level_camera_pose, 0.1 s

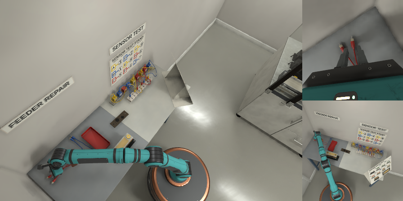R -458 1294 170, -39 88 -29, -59 0 81, 27. Camera 1339, 13 85 51, 99 -15 0
R385823292461588471441500581027

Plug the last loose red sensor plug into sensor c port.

R382828290461587472442500581027
